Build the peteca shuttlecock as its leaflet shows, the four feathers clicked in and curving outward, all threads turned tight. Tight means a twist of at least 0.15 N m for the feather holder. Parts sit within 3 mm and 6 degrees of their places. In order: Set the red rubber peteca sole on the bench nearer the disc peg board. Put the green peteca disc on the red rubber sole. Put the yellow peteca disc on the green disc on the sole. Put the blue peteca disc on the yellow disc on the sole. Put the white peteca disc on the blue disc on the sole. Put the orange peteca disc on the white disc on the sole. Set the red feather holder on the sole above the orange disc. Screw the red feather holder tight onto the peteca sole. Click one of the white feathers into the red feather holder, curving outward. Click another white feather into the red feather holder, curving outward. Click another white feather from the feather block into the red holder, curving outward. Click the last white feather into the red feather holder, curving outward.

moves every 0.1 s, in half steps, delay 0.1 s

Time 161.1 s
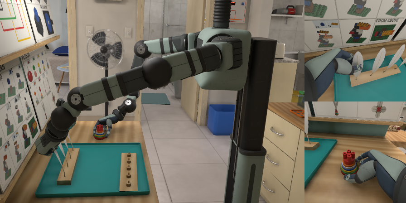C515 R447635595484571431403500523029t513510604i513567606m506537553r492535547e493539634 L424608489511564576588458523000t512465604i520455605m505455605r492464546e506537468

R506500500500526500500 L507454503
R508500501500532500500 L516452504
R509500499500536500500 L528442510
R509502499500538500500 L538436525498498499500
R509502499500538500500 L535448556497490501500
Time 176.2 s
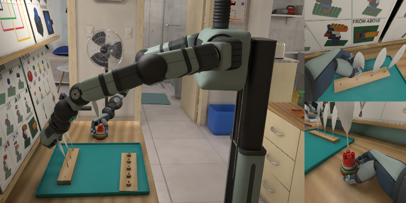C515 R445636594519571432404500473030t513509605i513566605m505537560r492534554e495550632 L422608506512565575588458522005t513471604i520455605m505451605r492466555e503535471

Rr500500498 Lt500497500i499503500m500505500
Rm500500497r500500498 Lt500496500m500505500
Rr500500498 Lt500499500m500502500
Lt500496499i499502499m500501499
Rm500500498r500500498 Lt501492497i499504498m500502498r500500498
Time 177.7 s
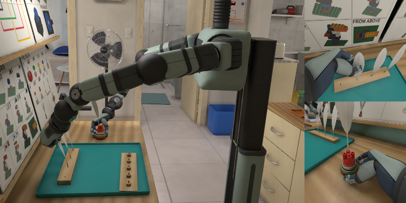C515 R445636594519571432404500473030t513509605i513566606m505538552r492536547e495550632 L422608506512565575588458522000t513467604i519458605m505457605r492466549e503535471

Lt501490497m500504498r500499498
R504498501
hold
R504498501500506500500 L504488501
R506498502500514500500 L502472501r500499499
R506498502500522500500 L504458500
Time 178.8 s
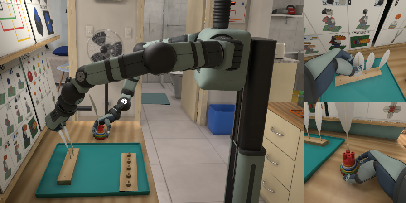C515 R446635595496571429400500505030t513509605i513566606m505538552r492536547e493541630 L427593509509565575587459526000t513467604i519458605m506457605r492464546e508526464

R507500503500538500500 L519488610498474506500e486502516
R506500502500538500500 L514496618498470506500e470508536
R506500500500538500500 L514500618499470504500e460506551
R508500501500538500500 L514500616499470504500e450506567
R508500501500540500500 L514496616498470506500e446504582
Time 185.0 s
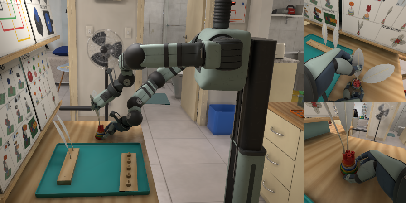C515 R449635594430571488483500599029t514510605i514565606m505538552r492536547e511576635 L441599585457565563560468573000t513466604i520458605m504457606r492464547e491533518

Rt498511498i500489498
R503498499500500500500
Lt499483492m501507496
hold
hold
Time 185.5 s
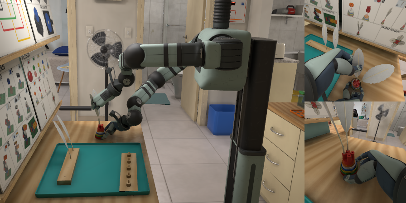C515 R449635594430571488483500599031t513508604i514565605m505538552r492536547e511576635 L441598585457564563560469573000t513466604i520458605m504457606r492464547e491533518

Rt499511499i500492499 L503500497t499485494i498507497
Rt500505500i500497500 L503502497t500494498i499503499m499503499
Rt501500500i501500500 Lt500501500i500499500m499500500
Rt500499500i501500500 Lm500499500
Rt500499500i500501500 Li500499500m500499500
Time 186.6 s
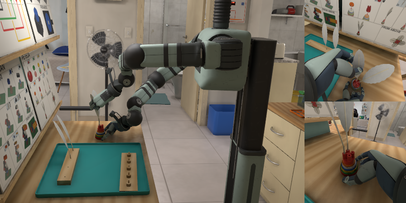C515 R449635594431571488483500599041t513502604i513574606m505537555r492535549e511576635 L441598585457564563560469573012t513474604i520450605m505449605r492465549e491533518

R503498499500498500500m500500504r500499504 L503498497r500501504
R503500499500490500500t500501500m500501503 L508486484t500499500
R503502499500482500500r500500502 L513472466
R502502501500474500500m500500501 L513464454r500500501
R504500501500466500500 L509464446
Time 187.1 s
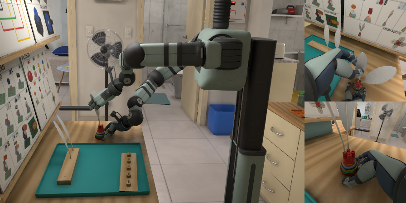C515 R449635593431571483476500597045t513500604i513578606m505537562r492534555e510573636 L442596582457564563560469573018t513476604i520446605m505445605r492466555e490531514

R500500504500462500500 L496468430501502498500
R498500506500462500500 L481472414501506498500
R495500507500462500500 L469482401501516496500
R496500505500462500500 L464490395500526494500e539494372
R496498505502462501500 L463494392500534494500
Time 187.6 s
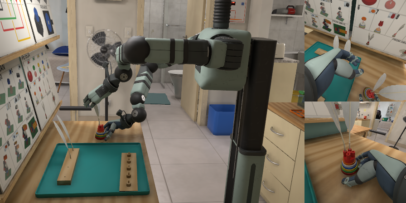C515 R449636593440570462446500584045t513500604i513579605m505537562r492534555e500556641 L439589563461565566563467570018t513476604i520446605m505445605r492466556e493525493

R496498505502460501500 L464494395502538494500
R495498509500460500500 L464496397502540494500
R495498509501462498500 L463498399502540494500
R495498509500462500500 L460500400500540494500
R495498507500462500500 L463502403500538494500
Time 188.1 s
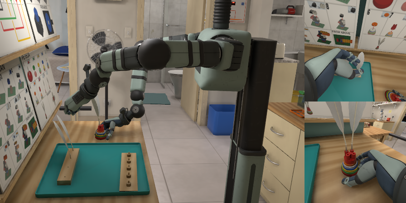C515 R448636594457571444421500561044t513500604i513578606m505537562r492534555e492538631 L429588535488565575580462546018t513476604i520446605m505445605r492466556e505524468

R494498504500460500500 L469512416500532494500
R495498502500460500500 L477526436501524496500
R497498501500460500500 L486542458501514498500
R497498501498462499500 L493552472501506498500
R497498501498462499500 L497550484500502500500
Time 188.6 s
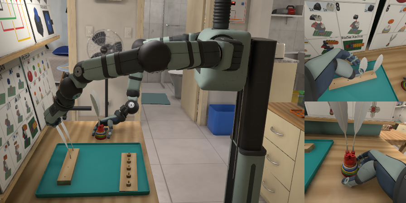C515 R447636594481571432404500526044t513500604i513578606m505537562r492534555e491538623 L422595514511565576588458524018t513476604i520446605m505445605r492466556e504528469

R497498501500462500500 L499544491
R497498501500462500500 L500532496
R496498500500462500500 L501520498
R496498499498462499500
R498498495498464499500 L504500501
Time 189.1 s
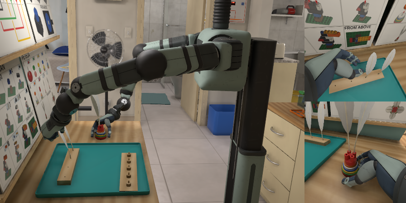C515 R446636594503571430400500495044t513500604i513578606m505537562r492534555e492543625 L421604512511565576588458523018t513476604i520446605m505445605r492466556e503533471

R500498496500472500500
R501498496500480500500
R503498499500490500500
R503498499
hold
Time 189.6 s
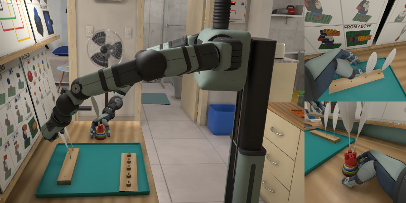C515 R446636594519571432404500473044t513500604i513578606m505537562r492534555e495550628 L421604512511565576588458523018t513476604i520446605m505445605r492466556e503533471

hold
hold
hold
Rm500500501 L503498503
hold
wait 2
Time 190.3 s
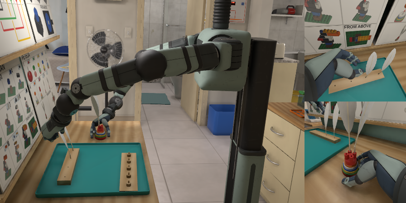C515 R446636594519571432404500473044t513500604i513578606m505536563r492534555e495550628 L421604512511565576588458523018t513476604i520446605m505445605r492466556e503533471

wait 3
R503498503 L503508516500502500500
R502496507t500502500i500499500 L500516530
Rt500506500i500496500 L499516538499502497500
L499510538
R504498501t500505500i500496500 L501504539
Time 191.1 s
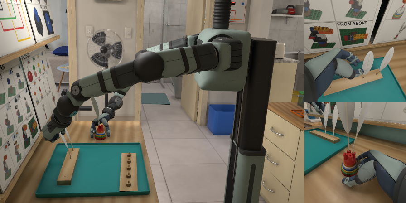C515 R446636594519571432404500473041t513503604i513577606m505536563r492534555e495550628 L420607517512565575588457522018t513476604i520446605m505445605r492466556e501534474

Rt500504500i500496500 L501502532
Rt500504500i500496500 L501498520
Rt500504500i500496500 L504498508
Rt500504500i500496500
Rt500499500i500496500 Lt500499500i500502500m500502500
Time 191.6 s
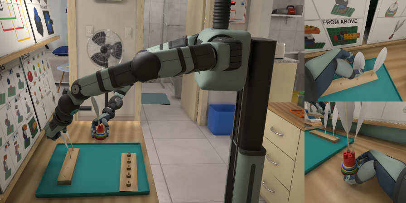C515 R446636595519571432404500473032t513509604i513570606m505536563r492534555e495550628 L420608523513565575588457522018t513476604i520446605m505445605r492466556e499535478

Rt500502500i500498500m500500499 Lt500496500i500505500m500505500
Rt501507500i501494500m500500498r500500499 Li500505500m500505500
Rt501512499i501490499m500500497r500500497 Lt500496500i500506500m500505500
Rt501512499i501490499m500500497 Lt500496500i500506500m500505500
Rt501513499i501488499m500500497r500500498 L502498501t500496500i500506500m500506500
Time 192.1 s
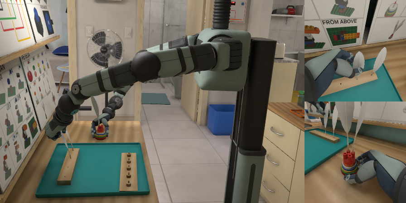C515 R446636595519571432404500473029t513511604i513569606m505537561r492534554e495550628 L420608523513565575588457522009t513472604i520451606m505451605r492466556e499535477

Rm500500497r500500498 Lt500496500i500505499m500506499
Rr500500498 Lt500496500
Rm500500497r500500498 Lm500502500
Lt500496498i499502499m500502499
Rm500500498r500500498 Lt501492497i499504499m499504498r500500498
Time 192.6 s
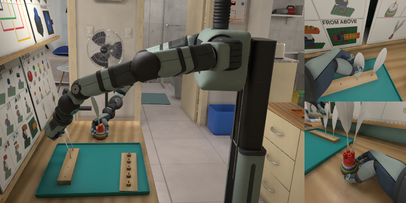C515 R446636595519571432404500473029t513511605i513568606m505537556r492534551e495550628 L420608523513565575588457522000t513468605i520457605m506457606r492466556e499535478

Rm500500498 Lt501489496i498506498m499505497
Lt501490496r500500497
Rm500501498r500501498 L504496501m500505497
R504498501499508502500 L502482501i499505498r500500498
R506498502499518502500 L503466499r500500498
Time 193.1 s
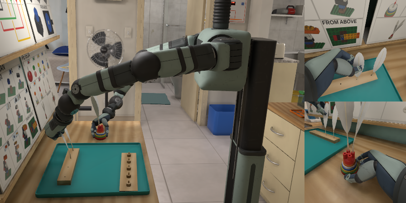C515 R446636595519571432404500474029t513511605i513568606m505537553r492535548e495550628 L420608523513565575588457522000t513467604i519458605m506457605r492466552e499535478

R506498502500528500500 L509456499e506484489
R508498501500534500500t500512498r500501499 L516452502t501490497r500500498
R510498502500538500500 L530444511499498502500
R510498502500538500500 L541440528499492502500r500500498
R508498501500538500500 L542456560499480504500
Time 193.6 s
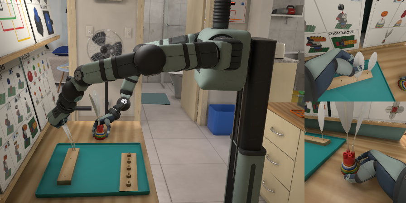C515 R447636595499571429400500502029t513512604i513569606m505538553r492536547e492543625 L423595525511565575588458524000t513467604i519458605m506458605r492466550e502529472

R508498501500540500500 L534478592498470506500
R506500502500540500500 L525490610498464506500r500499499
R506500502500540500500 L522496613498464506500
R506500502499540502500 L520496612497462507500e456506578
R508500501500538500500 L521496610497462507500e454510596
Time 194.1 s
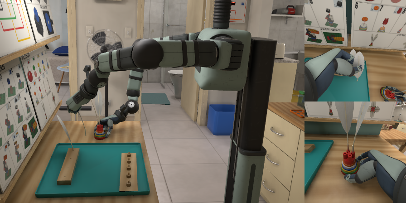C515 R447636595472570435408500540029t512512604i513569606m505538553r492536546e491536624 L430591552483566573578463551000t513467604i519458605m506458605r492465548e498526479

R509502499500538500500 L522496608497464507500r500499499e457508614
R510502497500540500500 L522498602498466506500e465510623
R510502497500540500500 L522498585498472506500e476512611
R510502495500540500500 L521500563499480504500
R508502495503538499500 L524500545499488502500
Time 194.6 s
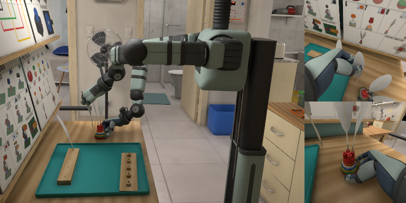C515 R448635594453570446425501567029t513512604i513569606m505538553r492536546e492538631 L434590574463567565564468570000t513467604i519458605m506458605r492464547e491528503

R509502493503538499500 L527502536500494500500
R509504493501540498500 L529502530
R507504494500540500500 L527502525
R507504494500540500500 L520502516
R507504492500538500500 L509500505
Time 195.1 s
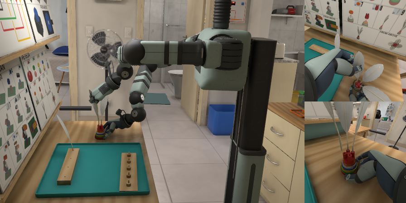C515 R449635594437570466453501588029t513512604i513569606m505538553r492536546e500557640 L441591583460566563561468572000t513467604i519458605m506458605r492464547e490529515

R507504492501538498500
R507504492501536498500
R507504492501530498500
R507504494500520500500
R506504496500510500500t502511499i500487498
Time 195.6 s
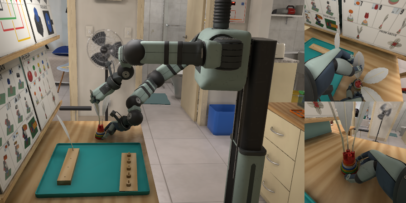C515 R449635593430571487482501598028t513512604i514569606m505538553r492536546e510575635 L441591584460566563561468572000t513467604i519458605m506458605r492464547e490529516

hold
hold
R504504495500500500500
hold
hold
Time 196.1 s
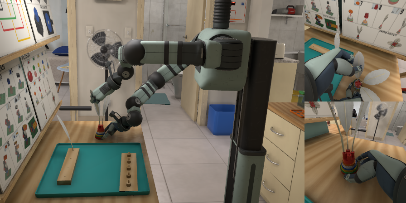C515 R449635594430570489485500599029t514511604i513568605m505538553r492536546e511576633 L441591584460566563561468572000t513467604i519458605m506458605r492464547e490529516

hold
Rt499512499i500489499
hold
L501500498
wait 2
L503498499
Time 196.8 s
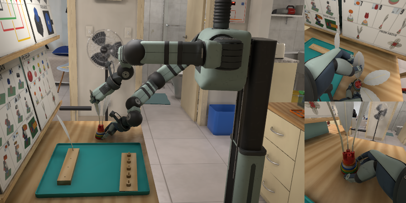C515 R449635594430570489486500599028t514512605i513568605m505538553r492536546e511576633 L441591583460566563561468572000t513467604i519458605m506458605r492464547e490529515

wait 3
Lt502489496m499504498r500499500
Rt498512498
hold
hold
L502502507499502504500
L501506513498506506500
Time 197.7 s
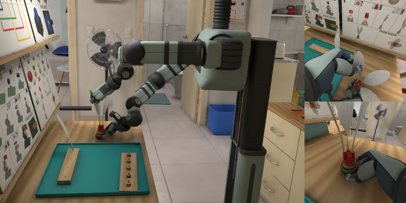C515 R449635593430570489486500599028t513512604i513568605m505538553r492536546e511576633 L441591583460566563561468572000t513467604i520458605m505457605r492464547e490529515

L502508511
L500508504
L502508501
L503508499
hold
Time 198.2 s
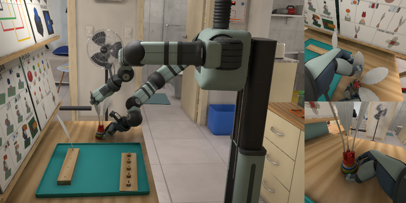C515 R449635593430570489486501599028t513512604i513568605m505538553r492536546e511576633 L440594585460566564564470571000t513467604i520458605m505457605r492464547e490530517

hold
R503504497
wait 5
L503506499499498502500t501485493i498507497m499506497
L504514500499494502500t502483493m499507497
Rt498511499i501488499 L504516500i498508497
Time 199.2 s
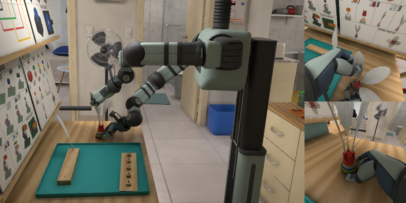C515 R449635593430570489486501599028t513512604i513568605m505538553r492536546e511576633 L441595585459566563563471572000t513466604i519458605m505457605r492464547e490531517

L502512501t502484493
L501512498
L503516499
L503520499
L504522501
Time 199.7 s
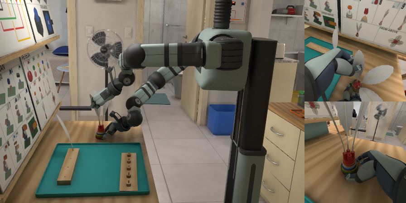C515 R449635594429570489486501599027t513513605i513568605m505538553r492536546e511576633 L440597585457565562562471573000t515466603i520458606m505457605r492464547e491533518

Lt498485493i498509496
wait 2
L503506499
hold
L503496499
L503486499500500500500t496485494i497508497
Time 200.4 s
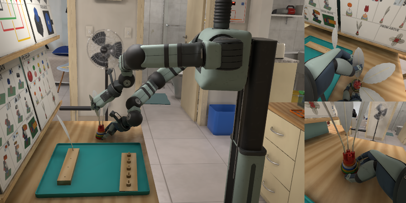C515 R449635594430570489486501599027t512513605i513567606m505538553r492536546e511576633 L441599585457566562562471573000t515466603i521458605m505458605r492464547e491534518

L502486501
hold
hold
hold
R503498499500500500500
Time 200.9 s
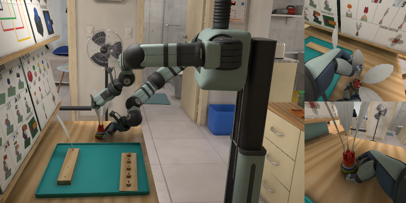C515 R449635594429570489486501599028t513512605i513568606m505538553r492536546e511576633 L441598586458566562562471573000t512466604i520458606m505457605r492464547e491533519

hold
hold
hold
R503498499500500500500 Lt501484493i497508496
hold
hold
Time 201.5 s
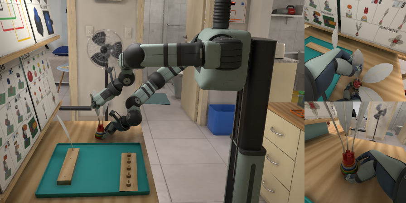C515 R449634594429570490486501599029t512511605i513568606m505538553r492536546e511576633 L441598586457566562562471573000t512466604i520458605m505457605r492464547e491533519

Rt500512498
Ri501489499 Lt501486494i498509496
Rt500506500i500495500 L503500499t500493498i499504499m500504498
Rt500500501i500501500 L503504499t500501500i501500500m500499500
Rt500499500 Li500499500
Lm500499500
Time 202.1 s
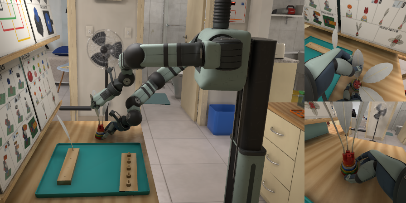C515 R449635594429570489486501599030t512510605i513569606m505538553r492536546e511576633 L440598586457566562562471573000t512467604i519457606m505457606r492464547e491533519

Rt500499500i500501500 Lt499500500i500499500m500499500
Rt500499500 Lt500501500i500498500m500498500
Rt500494500i500505500m500500501r500499501 Lt500506500i500494500m500494500r500500501
Rt501492500i500508500m500499505r500499504 Lt500510500i500490500m500490500r500501504
Rm500498506r500499504 Lr500503505
Rm500499506r500499505 Lt500504501r500502506
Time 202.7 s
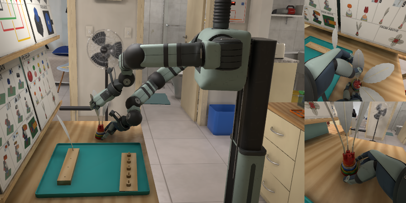C515 R449635594429570489486501599041t512503605i513576606m505537556r492535549e511576633 L441598586457566562562471573014t512475604i519449606m505448606r492464549e491533519

Rm500500505r500499505 Lt500500501
Lr500500503
R503502499501494498500r500500503 L506490489i501500500
R505508498501484498500 L512478474
R504508500503474499500 L513466460
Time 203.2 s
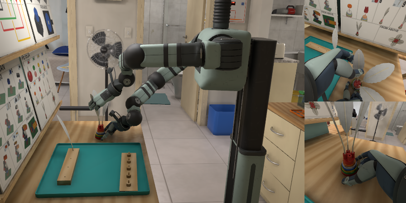C515 R449635594430570488485501599044t513501605i513578606m505536562r492534555e511576633 L441598585458566562562471573019t512477605i520445606m505445606r492466555e491533518

R504504501503468499500 L513462454
R501504503501464498500t499502500i500497500 L499466444
R498502506498460499500t499507501i500492501m500500498r500500498 L481472431498502499500
R495502507500460500500t499511500i500487501m500500497 L466482419500512496500
R495502507501460498500r500500497 L456488411502524494500
